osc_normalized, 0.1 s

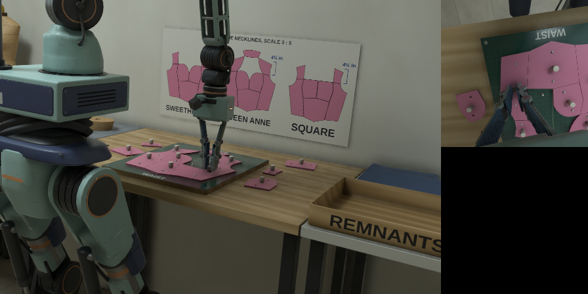R 351 -185 47, 0 0 -100, -14 99 0, 12. Base. Camera -859 -854 417, 86 45 -23, 48 -87 7

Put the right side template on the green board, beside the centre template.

[0.000, 0.000, 0.000, 0.000, 0.000, 0.000, 0.57, 0.000, 0.000, 0.000]
